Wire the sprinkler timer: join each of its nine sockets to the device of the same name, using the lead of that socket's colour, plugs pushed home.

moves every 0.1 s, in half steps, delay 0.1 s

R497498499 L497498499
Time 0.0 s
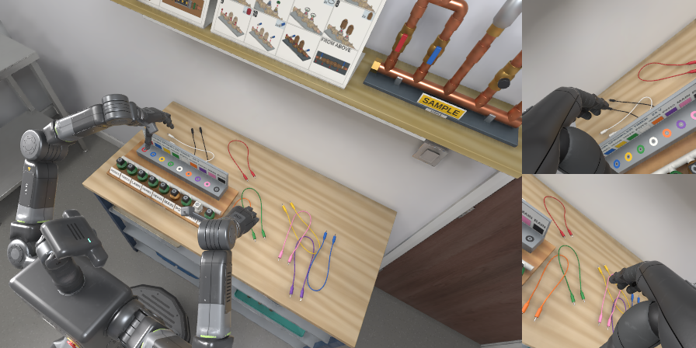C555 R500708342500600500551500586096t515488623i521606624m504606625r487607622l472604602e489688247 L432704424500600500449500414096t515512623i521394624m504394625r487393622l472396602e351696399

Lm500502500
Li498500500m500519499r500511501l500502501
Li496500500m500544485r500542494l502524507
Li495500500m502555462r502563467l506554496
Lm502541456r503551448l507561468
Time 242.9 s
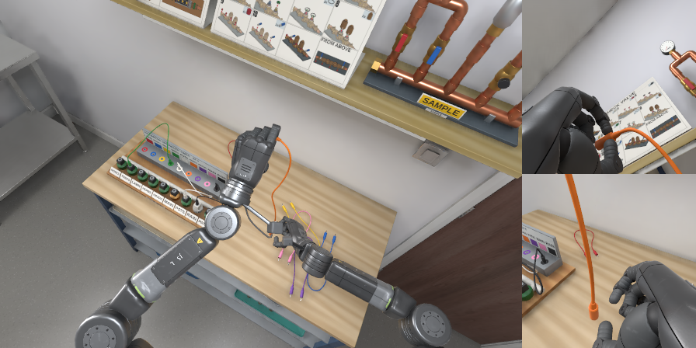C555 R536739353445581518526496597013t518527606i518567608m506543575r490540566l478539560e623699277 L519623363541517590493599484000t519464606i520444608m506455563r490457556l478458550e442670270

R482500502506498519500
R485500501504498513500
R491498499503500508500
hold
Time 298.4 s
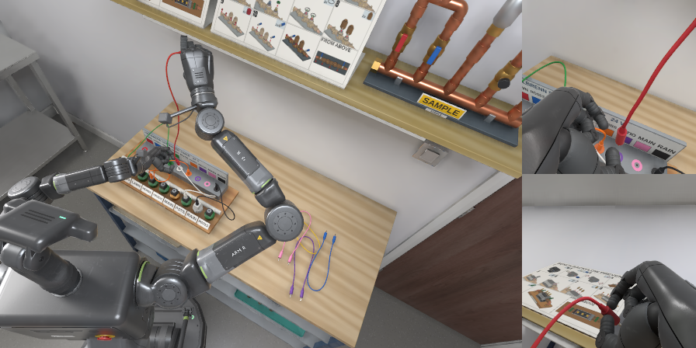C555 R462622430471517594495401516001t518534606i519557608m506545562r490543556l478542550e530673335 L442737419576564507510499401013t517473607i517433608m506456574r491460566l479461559e334732375

hold
L499492498503500495500
L504490499506500492500
L508490499
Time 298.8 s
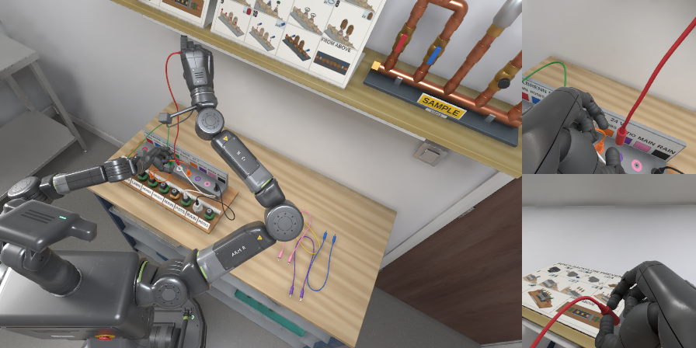C555 R462622430471517594495401516001t518534606i519557607m506545562r490543556l478542550e530673335 L442737419577563507510499401013t517473607i517433608m506456574r491460566l479461559e334732375

L515494499
L516494499
L513496500
L506496500
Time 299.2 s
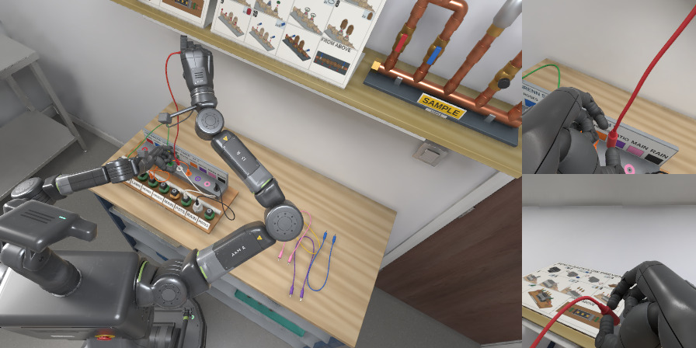C555 R462622430471517594495401516001t518534606i519557607m506545562r490543556l478542550e530673335 L445736419579561508510501400013t517473607i517433608m506456574r491460566l479461559e336733375

hold
hold
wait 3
L499496496t500498500i500503500
Lt500495500i500505500
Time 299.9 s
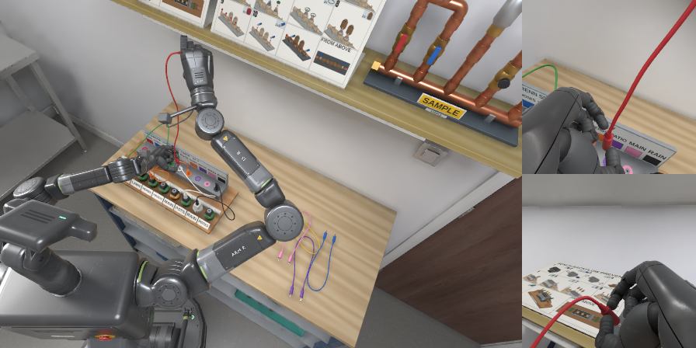C555 R461622430471517594495401516001t518534606i519557607m506545562r490543556l478542550e530673335 L446735419579561508510501401013t517473607i517433608m506456574r491460566l479461559e337733375

L497496497
Li501505500
Li501505500
Lt501499500i501505500
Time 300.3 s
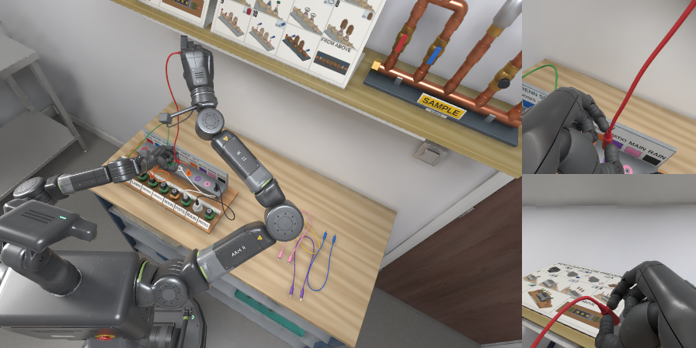C555 R462622430471517594495401516001t518534606i519557607m506545562r490543556l478542550e530673335 L446735419579561508510501401006t517468607i518438608m506456574r491460566l479461559e337733375

Lt500498500i500505500
Lt500497500i500505500
Lt500500499i500501499
Lt501496497i501504497m500500499r499500499l500500499
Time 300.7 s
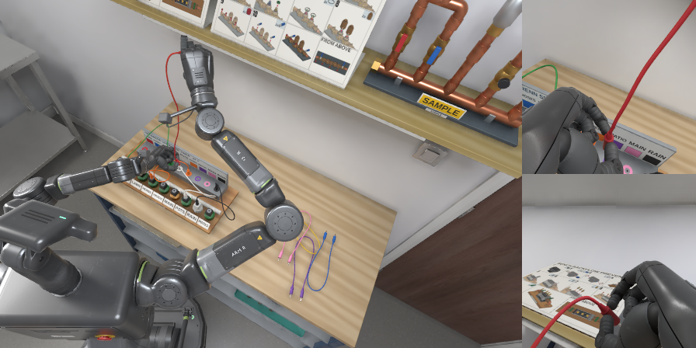C555 R462622430471517594495401516001t518534606i519557607m506545562r490543556l478542550e530673335 L446735419579561508510501401002t517467607i518443609m506456574r491460566l479461559e337733375

Lt501491494i502508494m500500497r500500497l500500497
L497498497t501488494i502511494
Li502511494m500500497r500500497
Lt501488494i502512493m500500497r500500497l501499498
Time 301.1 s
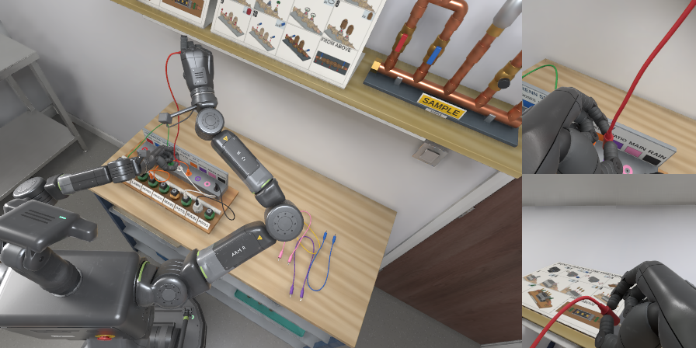C555 R462622430471517594495401516001t518534606i519557607m506545562r490543556l478542550e530673335 L446735419579561508510501401001t518466606i519443608m506456572r490460563l479461557e337733375

Lm500500497l501499498
Lm500500497r500500497l501499498
Lm500500497l500500498
Lt504490496m500500497r500499497l500500498
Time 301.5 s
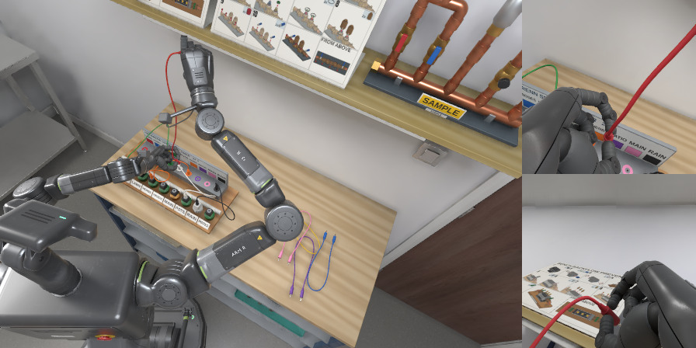C555 R462622430471517594495401516001t518534606i519557607m506545562r490543556l478542550e530673335 L446735419579561508510501401000t516464605i526446607m506456568r490460560l479460554e337733375

Lt504494498i495508495m500500497l500500498
Lt504498500i494505497m500500497l500499498
Lr499499499
Li498506496m500499498r499499499
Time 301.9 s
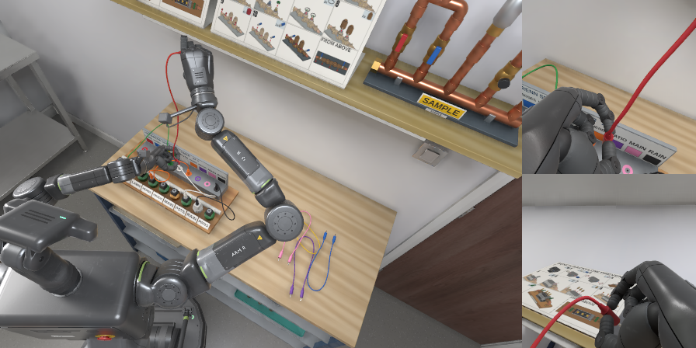C555 R462622430471517594495401516001t518534606i519557607m506545562r490543556l478542550e530673335 L446735419579561508510501401000t517465606i522444608m506456564r491459557l479459552e337733375

Lt502495498i500506497l500499499
hold
Lr500498499
Lt500494497
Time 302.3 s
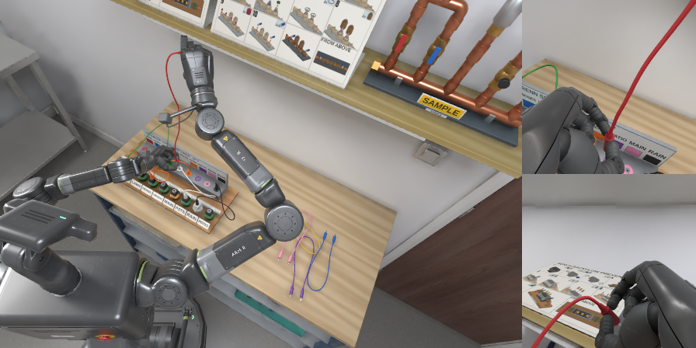C555 R462622430471517594495401516001t518534606i519557607m506545562r490543556l478542550e530673335 L446735419579561508510501401002t520466607i519444608m506455563r490458556l478458551e337733375

Lt500493497
Li501506496 B500503497
Lt500493496 B501510492
L495496497500500500500i501507496 B502519485
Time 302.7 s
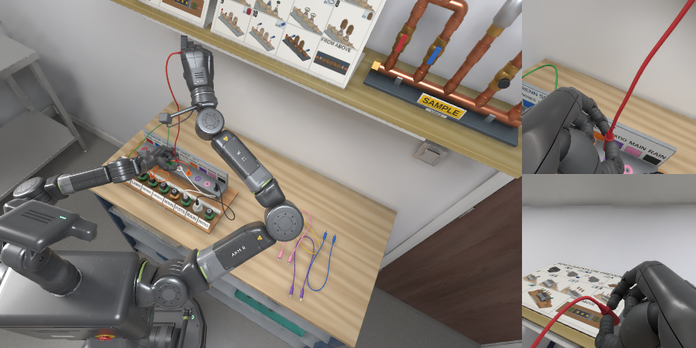C555 R462622430471517594495401516001t518534606i519557607m506545562r490543556l478542550e530673334 L446735419579561508510501400002t519466607i519444608m506455563r490457556l478458551e337733376

Lt500492496 B503528478
L489496499500500500500 B503536471
B504543465
Li502508496 B505549460
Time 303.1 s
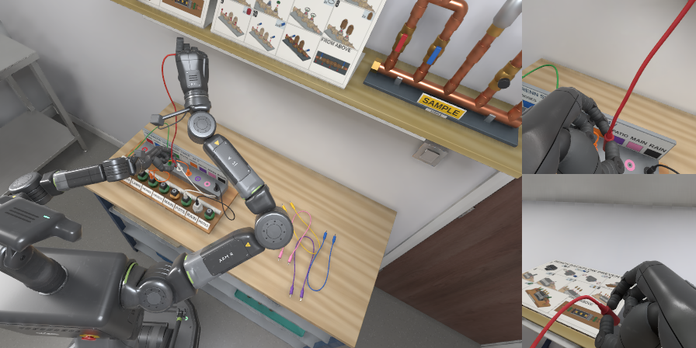C555 R459622427477517596496401516001t518534606i519557607m506545562r490543556l478542550e520672328 L442735417579562503503501400002t519466606i519444608m506455563r490457556l478458551e330733381

B506555455
Lt500491496i502508495 B507560451
Li501509495 B508565446
B508567445
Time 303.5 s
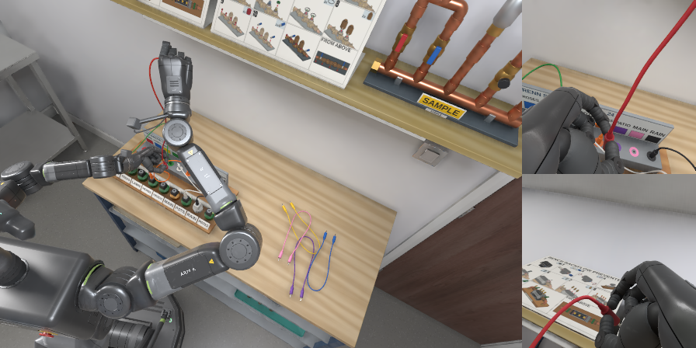C555 R453622422490517598498401516001t518534606i519557607m506545562r490543556l478542550e500672315 L435735414578562493490501400001t519466606i520444608m506455563r490457556l478458551e319733393

B508568444
Lt500490495i501509494 B508570442
Li502510494 B509570442
Rt500505498i501496498 B508568444
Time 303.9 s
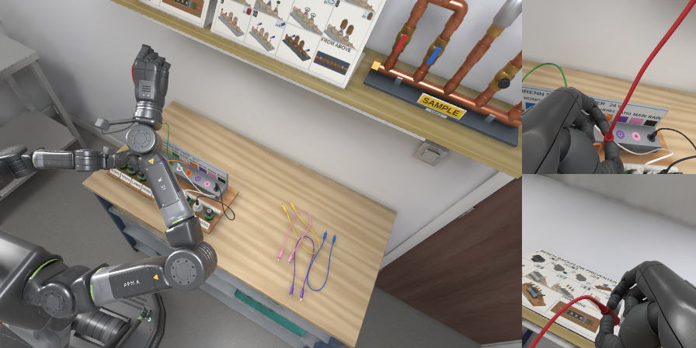C555 R443622416507517598501401517001t518534606i519557607m506545562r490543556l478542550e473672303 L424735412576562479473501404002t519466607i519444608m506455563r490457556l478458551e307733411

B508566446
Lt501490495 B507563448
Lt502490495i499510493 B507559451
B506553456
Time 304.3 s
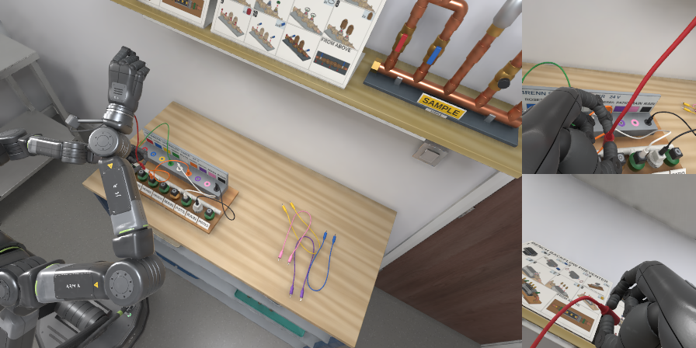C555 R434622413523517596503401516001t518534606i519557607m506545562r490543556l478542550e444673296 L414735411572562467458501409001t517466606i522445608m506455563r490457556l478458551e299732429

Lt503490495i498511492 B505547462
B504541467
Lt503493498i496508495 B503533473
Lt502496499i499506497 B502525479
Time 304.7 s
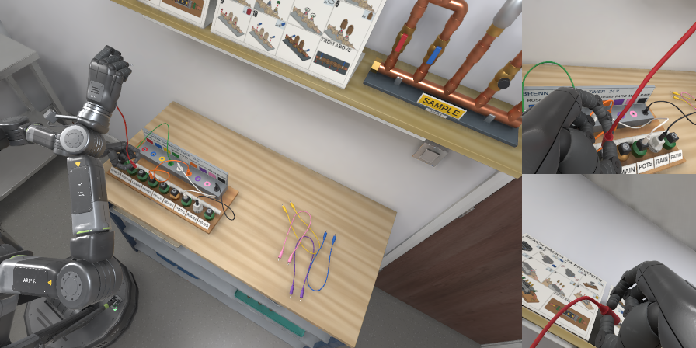C555 R426622412534517592505401516001t518534606i519557607m506545562r490543556l478542550e423673294 L407735413567562459447500415000t518465606i520444608m506455563r490457556l478458551e295732444

Li501505497 B501516487
B500507494
Lt500494497i501506497
hold
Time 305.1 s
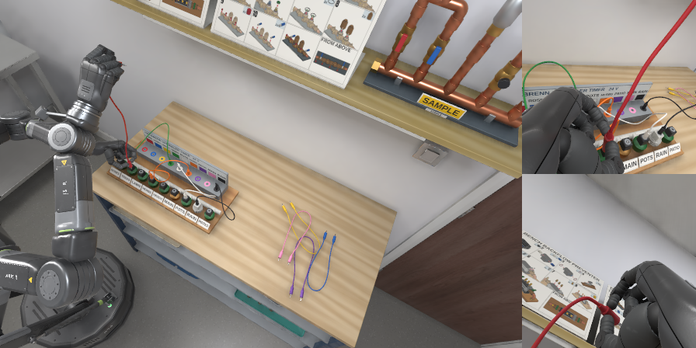C555 R423622412538517591506401516001t518534606i519557607m506545562r490543556l478542550e415673293 L404735413565561456444500417002t519466607i519444608m506455563r490457556l478458551e293732449

L499498496
Li501507496
hold
Lt500493497
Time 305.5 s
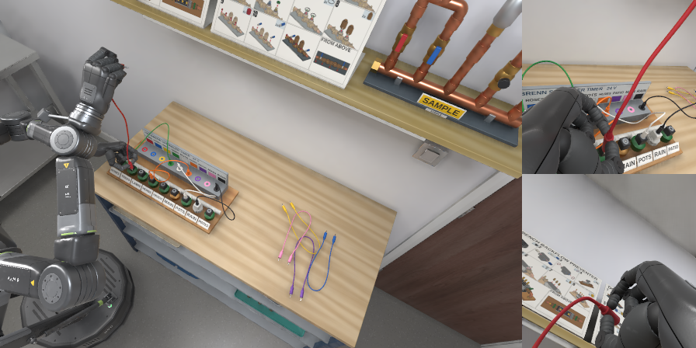C555 R424622410538517591506401516001t518534606i519557607m506545562r490543556l478542550e415673293 L405735412565562456444501417002t519466606i519444608m506455563r490457556l478458551e293733449

hold
Li502508496
hold
hold
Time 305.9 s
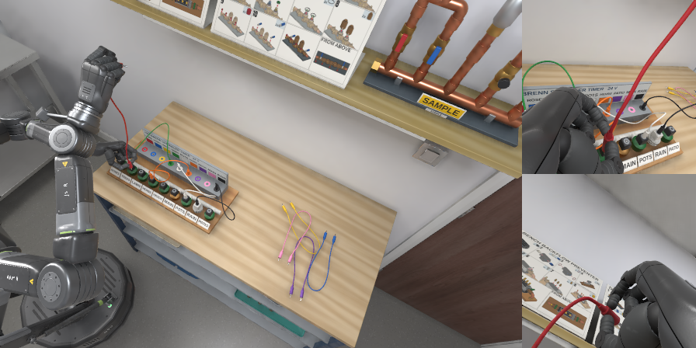C555 R424622411538517591506401516001t518534606i519557607m506545562r490543556l478542550e415673293 L404735412565562456444500417001t519466606i519444608m506455563r490457556l478458551e293733449

hold
Lt501492496i501508495
R496502501498500501500 L495498504500498500500
R499510504497498505500 L495498510500496500500
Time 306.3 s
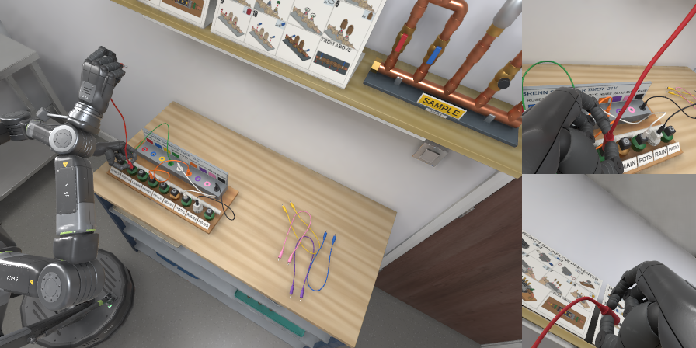C555 R424622411538517591506401516001t518534606i519557607m506545562r490543556l478542550e415673293 L404735412565562456444501417001t519466606i520444608m506455563r490457556l478458551e293733449

R505526509493496511500 L494498521501492502500i500509494
R509544516489494516500 L492500534501486502500t501491496
R516560522483494520500 L490500546503480501500
R518574528479492526500 L488502554503476503500
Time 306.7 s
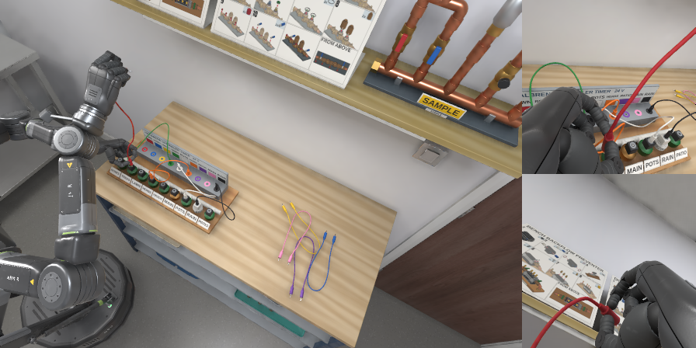C555 R425628413534524591513403520001t518534606i519557607m506545562r490543556l478542550e415673293 L404735417567563460449500414001t519466606i519444608m506455563r490457556l478458551e293733450

R520582529478492530500e497494499 L488502561501474504500
R520584529477492531500t500506497i501495497 L488502565501472504500
R522586529477494531500 L486502566501472504500
R521586531477496531500t500507497i501494497 L487502563501472504500e499490504
